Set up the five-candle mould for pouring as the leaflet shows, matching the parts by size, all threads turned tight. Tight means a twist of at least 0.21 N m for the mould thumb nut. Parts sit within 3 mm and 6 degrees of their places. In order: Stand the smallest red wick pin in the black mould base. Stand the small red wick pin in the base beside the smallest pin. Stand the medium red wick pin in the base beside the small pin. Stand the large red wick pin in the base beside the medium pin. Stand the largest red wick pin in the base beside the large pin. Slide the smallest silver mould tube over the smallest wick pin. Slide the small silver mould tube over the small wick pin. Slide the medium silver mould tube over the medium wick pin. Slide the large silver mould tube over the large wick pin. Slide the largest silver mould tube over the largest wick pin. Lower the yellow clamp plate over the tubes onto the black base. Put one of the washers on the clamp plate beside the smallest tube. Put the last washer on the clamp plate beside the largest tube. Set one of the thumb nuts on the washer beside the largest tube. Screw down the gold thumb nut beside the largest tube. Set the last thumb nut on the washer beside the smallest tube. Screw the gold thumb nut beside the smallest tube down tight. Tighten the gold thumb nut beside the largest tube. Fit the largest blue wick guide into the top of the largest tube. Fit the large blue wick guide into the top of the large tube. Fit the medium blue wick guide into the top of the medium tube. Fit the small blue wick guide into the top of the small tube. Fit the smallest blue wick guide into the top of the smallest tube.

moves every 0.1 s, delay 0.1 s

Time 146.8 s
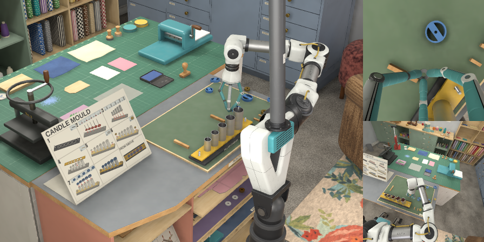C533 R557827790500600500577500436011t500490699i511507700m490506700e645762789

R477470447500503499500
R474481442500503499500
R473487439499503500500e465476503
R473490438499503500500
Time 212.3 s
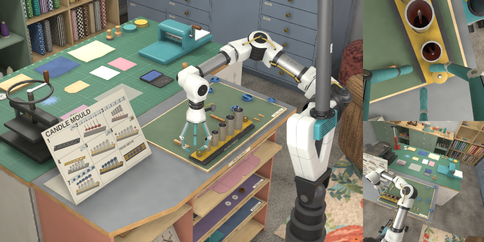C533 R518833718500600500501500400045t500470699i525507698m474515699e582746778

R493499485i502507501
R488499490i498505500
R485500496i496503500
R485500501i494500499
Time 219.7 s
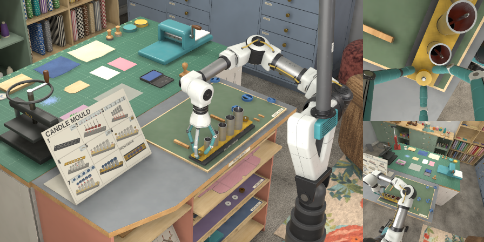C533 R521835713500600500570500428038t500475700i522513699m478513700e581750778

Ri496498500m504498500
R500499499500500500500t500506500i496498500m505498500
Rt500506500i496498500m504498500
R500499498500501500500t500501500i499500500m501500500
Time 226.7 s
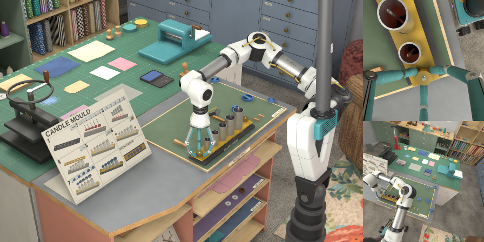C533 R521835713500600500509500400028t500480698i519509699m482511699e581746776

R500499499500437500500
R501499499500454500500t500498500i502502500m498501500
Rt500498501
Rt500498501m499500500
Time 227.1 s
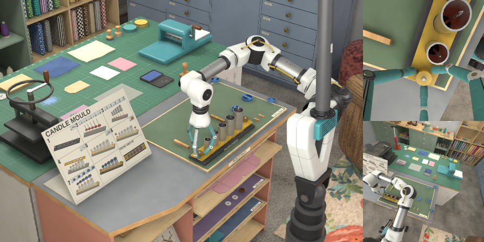C533 R521835713500600500568500426035t500477698i521511700m479513699e580751778

R500500498m499500500
Rt500499500i500501500
hold
hold
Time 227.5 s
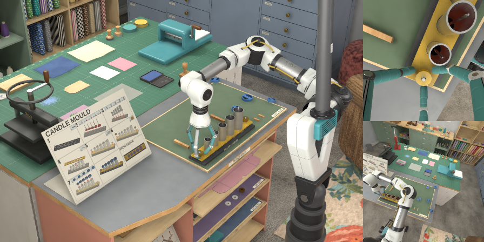C533 R521835713500600500570500428038t500475699i522513700m479513699e580751778

Rt500504500i496497500m504497500
hold
Rt500504500i496497500
Rt500504500i495498500m504498500
Rt500504500i499500500m504498500
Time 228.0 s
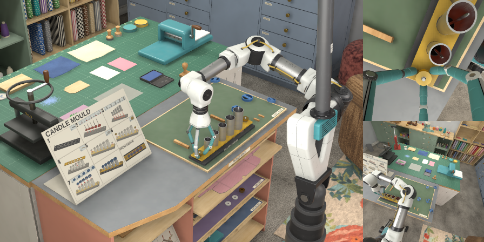C533 R521835713500600500570500428028t500480699i518510700m482510699e580751778

Rt500504500m499500500
R500499499500506500500t500505498i491495497m507496497
R500499499500513500500t500514495i479488492m519489493
R501499498500518500500t500521492i470483487m529483488
R500499498500519500500t500521492i469485486m529482487
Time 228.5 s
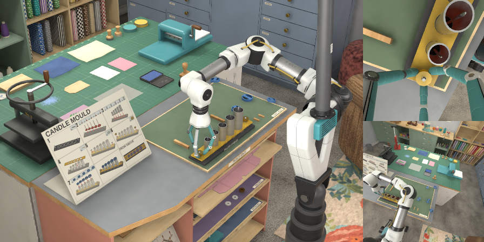C533 R521835713500600500565500424024t500483699i517508699m484510699e580751778

R501498498500520500500t500522491i467486485m529480486
R501498499500520500500t500523491i464487484m529479485
R501498498500520500500m529478485
R500498498501519500500
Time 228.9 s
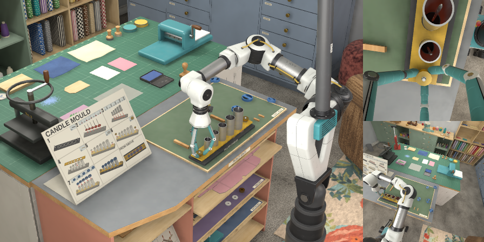C533 R521835713500600500546499411022t500484698i517506699m486511699e581750778

R500498498501519500500i464487484
R500498498500520500500
R500498498500520500500i464488484m529477485
R500498499500520500500e502494499
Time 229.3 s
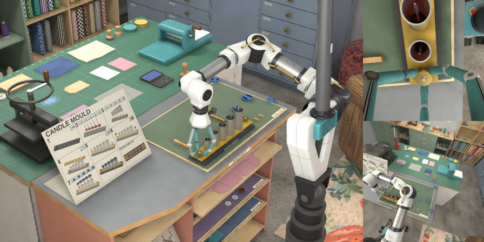C533 R522835713500600500524500403022t500484698i517506699m485510699e581748777

R500498498501520500500i463489484
R500498498500519500500
R500498498500513500500
hold
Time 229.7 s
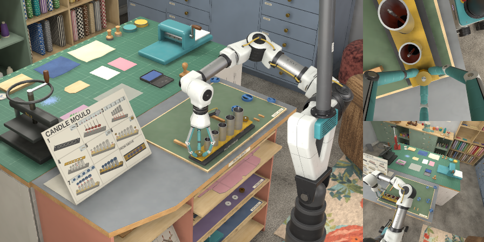C533 R522835713500600500500500400022t500483698i516507699m485510699e581746776

Ri463490484m529477485
hold
hold
Rt500512497i481495494m515488494
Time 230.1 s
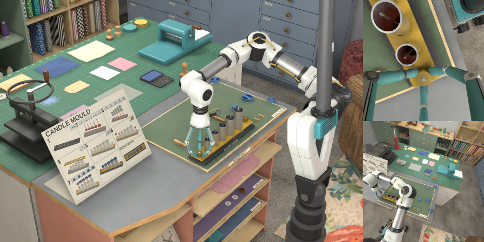C533 R522835713501600500495500400022t500484698i516507699m485510699e581746776

Rt500499500i500499500m501500500
Ri501500500m499500500
R500499499500497500500t500499500i501501500m499501500
R500499499500478500500t500499500i500501500m498501500
R500499499500455500500t500498500i501502500m498501500
R500499499500439501500t500495500i504504500m496502500
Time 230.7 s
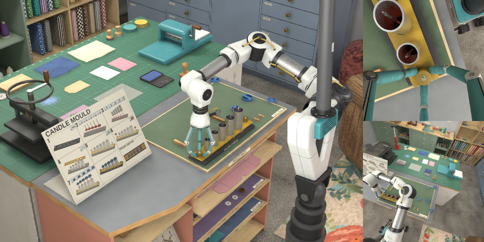C533 R522835713500600500502500400028t500481699i519508700m483511699e581746777

R501500499500437500500t500495500
R501500499500455500500i502502500
R501500498501476500500i500501500m499500500
R500499498t500500501
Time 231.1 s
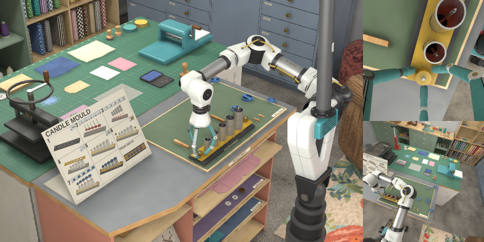C533 R522835713501600499565499424038t500475699i523512700m479513699e581751778

hold
hold
R500499499t500503500i497498500m502498500
R500499499500500500500t500506500i495497500m504497500
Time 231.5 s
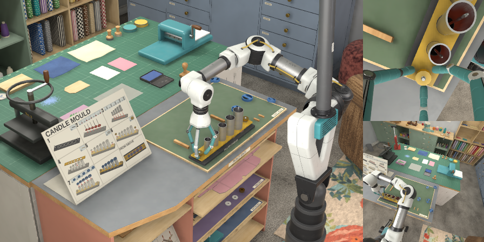C533 R522835713500600500570500428038t500475700i522512700m479513699e580751778

Rt500506500i495497500m504497500
Rt500506500i495497500m504498500
Rt500506500i494497500m504498500
R500499499500501500500t500505498i493496497m506497498
R500499498500507500500t500514494i481489492m518489493
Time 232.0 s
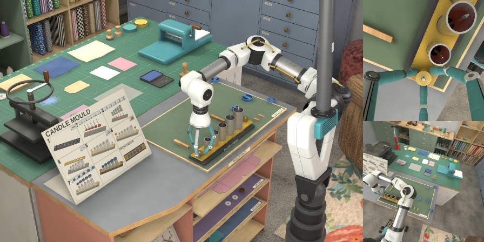C533 R522835713500600500570500429026t500482700i517509701m483510700e581751778

R500500498500513500500t500524490i470483485m529483486
R500499498500518500500t500526490i466482484m532480485
R500499498500519500500i466484484
R501498498500520500500i465486484m529478485
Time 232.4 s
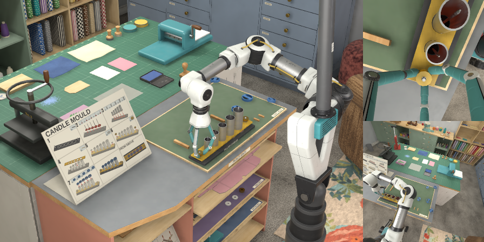C533 R521835713500600500561500421022t500484699i517506699m486511699e581750778

R501498499500520500500i463488484m527476485
R501498499500520500500i462490484
R501499498500520500500i462491484m526475485
R501499498501520500500
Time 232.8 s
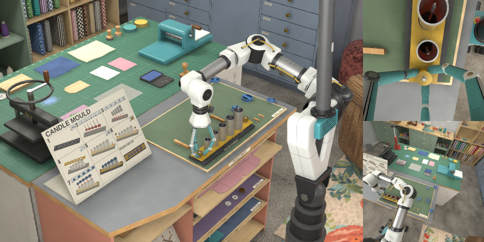C533 R521835713500600500540500409022t500484699i518505699m487512699e581749778

R501498498500520500500i462491484m526474485
R500498498500519500500
R500498498500520500500i461492484m526473485
R500498498500520500500e500493497
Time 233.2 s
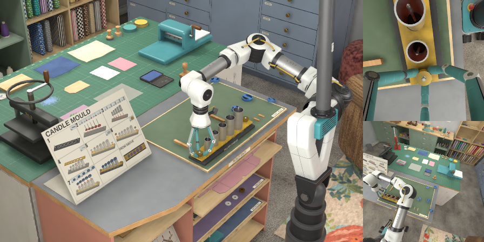C533 R521835713500600500518500402022t500484699i517505699m486511699e581748777

R500498498501519500500i461493484m525472485
R500498498500513500500
R500498499500507500500i461494484
hold
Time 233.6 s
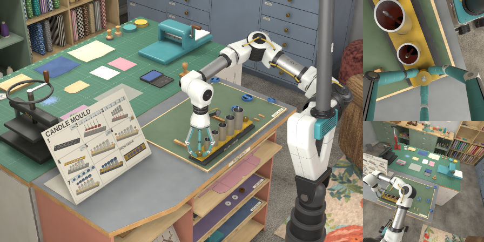C533 R522835713500600500497500400022t500484699i517507699m485510699e581746776

hold
R500499499i473480486
Rt500519494i480484491m522482490
Rt500507498i493495497m507493497
Rt500500499i500501500m499500500
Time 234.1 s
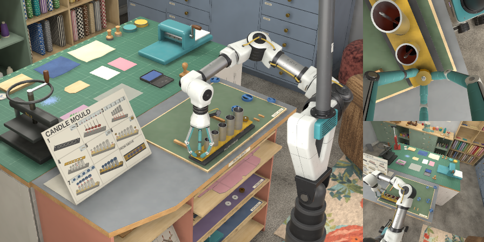C533 R522835712500600500495500400022t500483699i510515698m485510699e581746776

Rt500499500i500501500m499501500
R500499499500497500500t500499500i500501500m498500500
R500499499500477500500t500498500i501501500m498500500
R500499499500455500500t500495500i505502500m495502500
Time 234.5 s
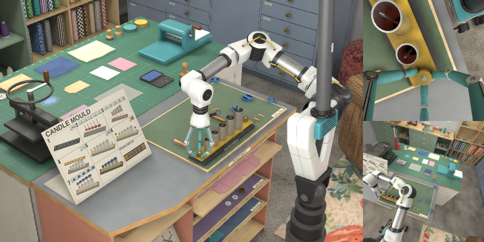C533 R521835713500600500495500400027t500481699i512516699m483511699e581746776

R500499499500439500500t500495500i508499500m496502500
R501499498500437500500i507497500m497501500
R501499498500455500500i505497500
R501499498500476500500i502498500
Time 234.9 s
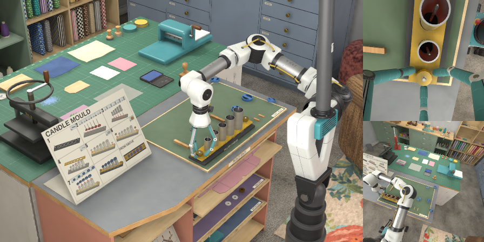C533 R521835713500600500553499415037t500475699i519515699m479513699e581750778

hold
hold
Rt500499500
Rt500502500i499498500m502499500
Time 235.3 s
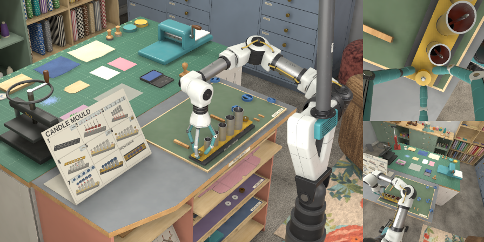C533 R522835713501600500570499429038t500475699i521514699m478513699e581751778

Rt500504500i497497500m504498500
Rm504498500
Rt500504500i497498500m504498500
Rt500504500i497498500m504497500
Rt500504500
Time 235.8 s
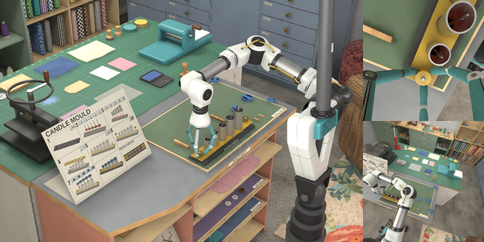C533 R522835713501600500570499428029t500480699i518511699m482511699e581751778

Rt500499501i497498501m499500500
R500499499501505500500t500505498i494496498m507495497
R500500499501510500500t500515495i482490493m520488492
R500500499500514500500t500519493i478487490m524486490
R500499499500515500500t500517494i479488491m523485491
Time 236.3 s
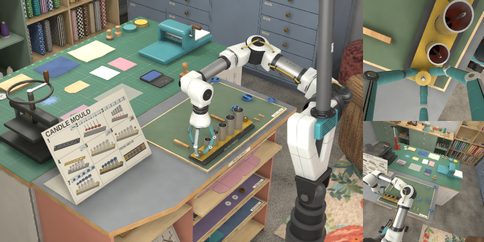C533 R522835713501600500566500425024t500482699i516509699m484510699e580751778

R500499499500516500500m521484491
R500499499500516500500t500518494i476489490m521482490
R501499499500516500500t500520492i472488488m523479488
R501499499500515500500t500523491i468487486m524476487
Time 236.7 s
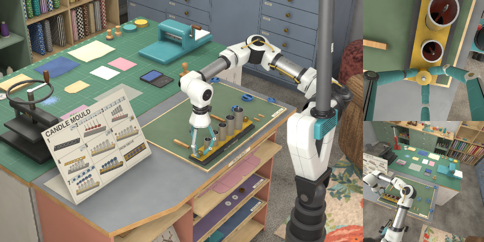C533 R521835712500600500551500414023t500483698i517507699m488512699e581750778

R501499499501515500500t500524491i466487485m525474486
R501499499501515500500i465488485m524473486
R501499499500516500500i465489485m523472486
R501499499500516500500
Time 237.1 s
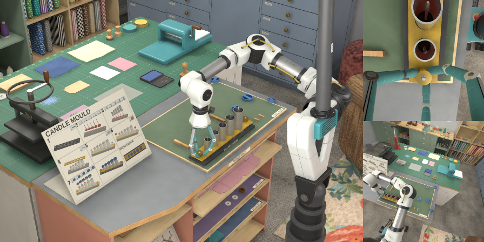C533 R521835712500600500536500407022t500483698i517506699m489513699e581749777

R501499499500516500500i464490485m522470486
R501499499500516500500
R501499499500516500500i464491485m521469486
R501499499500516500500
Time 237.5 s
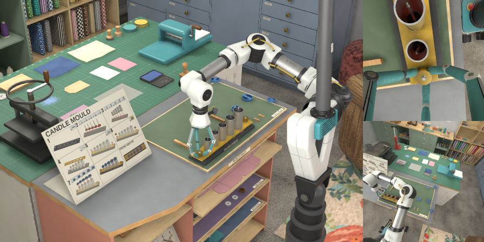C533 R521835712500600500518500402022t500483698i517506699m489513699e581748777

R501499499501516500500m521468485
R501499499501515500500
R501499499500511500500t501524491i463492484m520467485
hold
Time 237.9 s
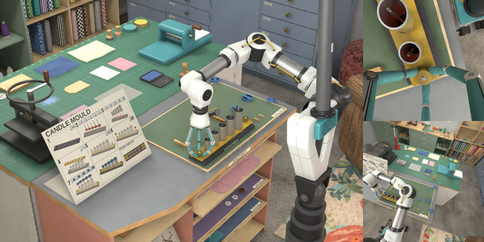C533 R521835712500600500500500400022t500483698i516508699m487511699e581747777

Rt501524491i469487486m523469485
Rt501524491i473484487m525471485
hold
Rt500518494i480487491m520479490
Rt500506498i493496497m507492497
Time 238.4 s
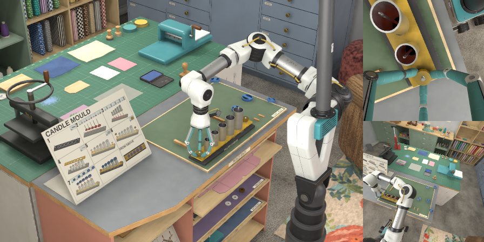C533 R522835712500600499495499400022t500482698i511512698m484509699e581747777

Rt500499500i500501500m499500500
Rt500499500i500501500m499500500
R500499499501497500500t500499500i500501500m498500500
R500499499501478500500t500498500i501501500m498500500
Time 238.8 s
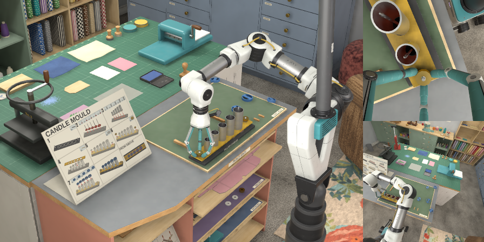C533 R522835713500600499495499400027t500480698i514513698m483511699e581747777

R500499499500455500500t500497500i502501500m497500500
R500499499500439500500t500498500
R500499499500437500500
R500499498500455500500
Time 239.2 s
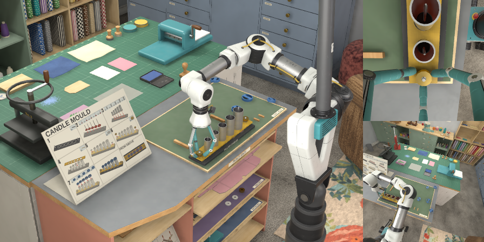C533 R522835713500600500545500411032t500478698i515515698m480511699e581749778

R500499498500476500500t500499500i503499500m499501500
Rt500498501i505499501
Rt500498501i505499501m499501500
Rt500498501m499501500
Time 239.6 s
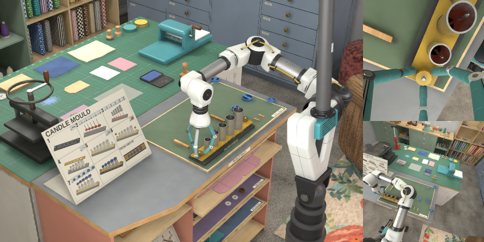C533 R521835713500600500570500428035t500476699i519513699m479512699e580752778

Rt500502500i499498500m502499500
Rt500505500i497497500m504498500
Ri496497500m504498500
Rt500505500i496498500m504498500
Rt500505500i496498500m504498500
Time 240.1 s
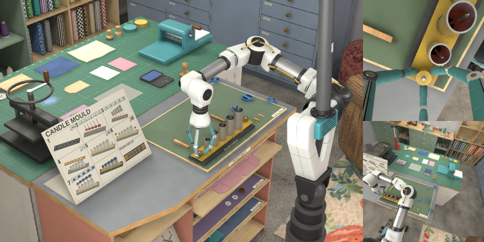C533 R521835713500600500570500428029t500480699i518511699m482510699e580752778

Rt500501500i501500500m501500500
Rt500509497i488493496m512493496
R500500499500504500500t500518493i476486490m524486490
R500500499500507500500t500525489i467481484m532481484e501497500
R500499499500510500500
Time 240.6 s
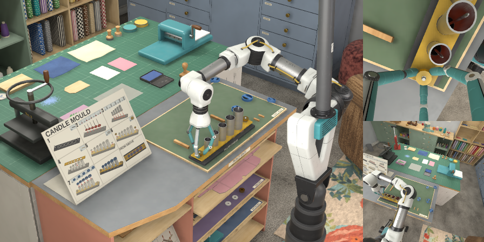C533 R521835713500600500569500428023t500483699i516510699m484510699e580752778

R501499498501511500500t500524491i469481485m530480485
R501499499501512500500
R501499499500512500500i468483485m528478486
R501499499500512500500
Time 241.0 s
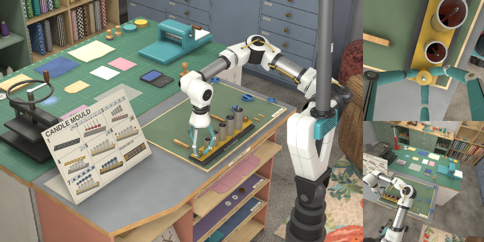C533 R521835712500600500559500420022t500483698i516508699m487511698e581750778

R501499499500512500500i466485485m526477486
R501499499500512500500m525475486
R501499499500512500500
R501499499500512500500i465488485m523474486
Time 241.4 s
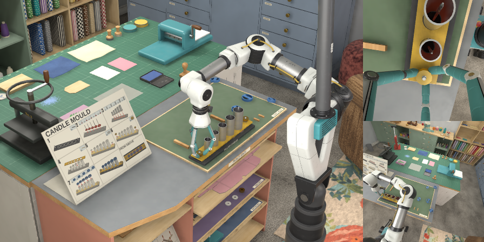C533 R521835712500600500548500412022t500483698i517507699m488512698e581749778

R501499499501512500500
R501499499501512500500m523472486
R501499499500512500500i464488485m522472486
R501499499500512500500
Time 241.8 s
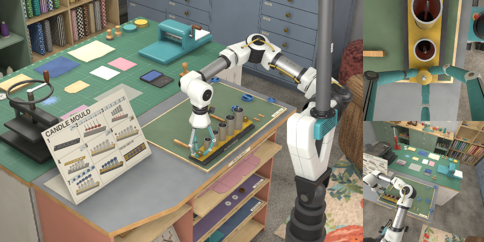C533 R521835712500600500536500407022t500483698i517507699m488512698e581748777

R501499499500512500500i463489485m522471486
R501499499500512500500
R502499499500513500500i463490485m525480487
R502499498500513500500m528487488
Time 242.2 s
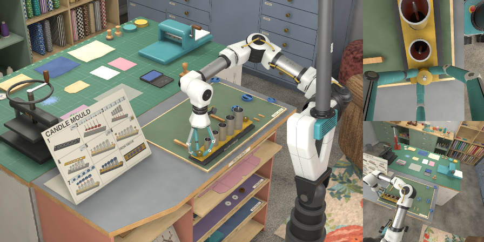C533 R521835713500600500523500403022t500484698i517508699m484502698e581748777

R502499498500513500500
R502499498500512500500i463488484m529487487
R502499497500512500500
R502499497500512500500t501521492m529486487
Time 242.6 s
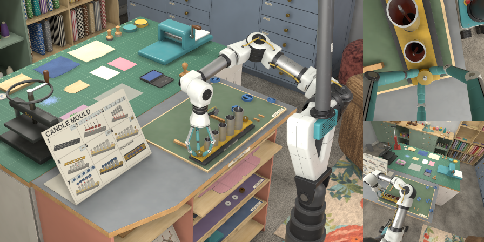C533 R521835713500600500509500400021t500485698i518508699m484504698e581747777

R502499497500512500500
Rt501521492i461491484m528485487
hold
Rt501521492i459492484
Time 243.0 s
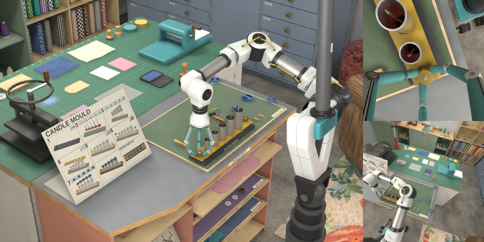C533 R521835713500600500496500400021t500485698i520506699m486507698e581746777

hold
Rt501521492i459493483
Rt501516495i471489489m521488491
Rt500505498i489498497m507496497
Rt500499500i500501500m499500500
Rt500499500i500501500m499501500
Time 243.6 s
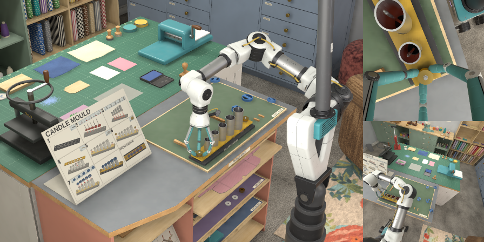C533 R521835713500600500495500400023t500484698i521506699m485507698e581746777

R502499497500497500500t500499500i501502500m499501500
R501499497500478500500t500499500i502502500m500501500
R501499497500455500500t500497500i503503500m497503500
R500499498500439500500t500495500i501503500m495504500
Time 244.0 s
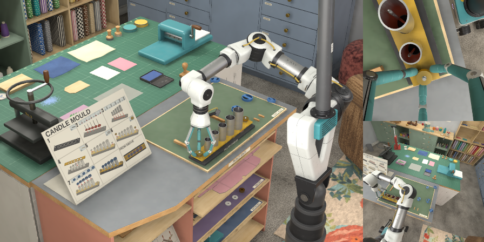C533 R521835713500600500509500400029t500480698i522508699m482509699e581747777

R500500499501437500500t500494500i500503500
R500499499501455500500t500497501i499502500m498502501
R500499499501476500500
R500499498i500501500
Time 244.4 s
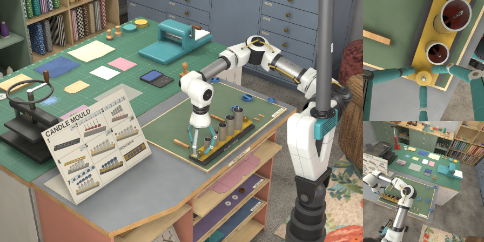C533 R522835713500600500567500426038t500475699i522512699m478513699e581751778

hold
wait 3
Rt500504500i496498500m505497500
hold
Rt500504500i496498500m505497500
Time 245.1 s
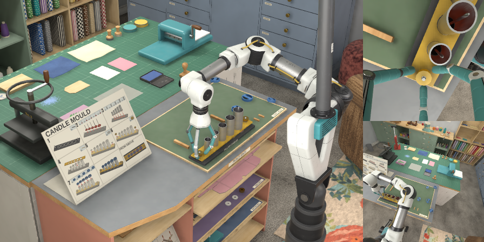C533 R521835713500600500570500429036t500476699i521512699m479512700e580751778

Rt500504500i496498500m505497500
Rt500504500i496498500m505497500
Rt500499500i499500500m501500499
R500499499500504500500t500509497i488494496m513493495
R500499499500508500500t500519493i476487490m525486489
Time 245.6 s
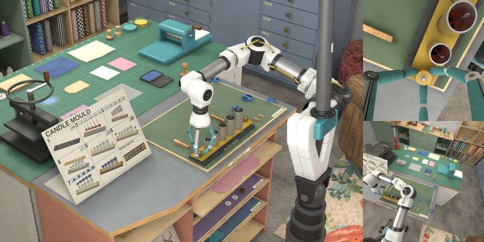C533 R521835712500600500570500428027t500480700i517510700m483510700e580751778

R500499499500511500500t500526490i468482485m534480484
R501499499500511500500t500517494i477487490m524485489
R501499498500511500500t500516495i477489491m523484490
R501499498500511500500i476490491
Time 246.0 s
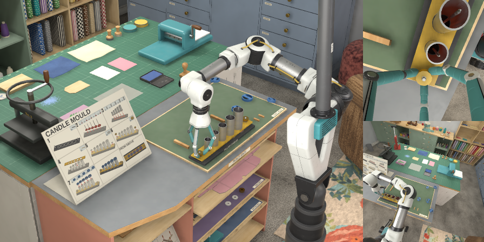C533 R521835713500600500562500421022t500483698i516507699m486510699e580751778

R501499499500512500500t500517494i474491490m524483489
R500499499500512500500t500520493i470490488m526480487
R500499499500512500500t500522492i467489486m528477485
R500498499500511500500t500523491i465489485m529475484
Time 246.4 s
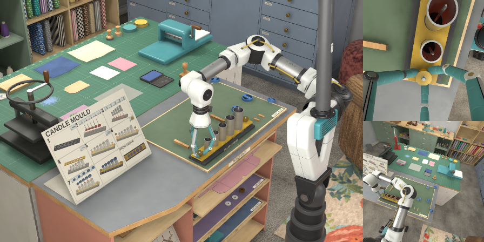C533 R521835713500600500551500414022t500483698i517506699m487511699e581750778

R501498498501511500500i464490485
R501498498501512500500i463492485m528473484
R501498498500512500500
R500498498500512500500t500522492i463494485m526471484e500496498
